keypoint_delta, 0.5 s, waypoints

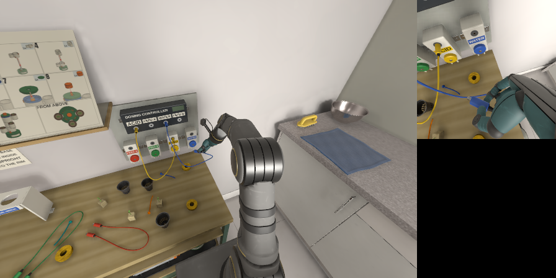R -46 521 518, -70 61 -37, 20 66 72, 3, tips 17 27 90, 16 48 92, 6 38 52. Base. Head -20 40. Camera 744, 0 64 77, 100 0 0

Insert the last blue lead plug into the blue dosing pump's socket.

R506526511456470607463470587t501518491i504483487m500500500 B500500500
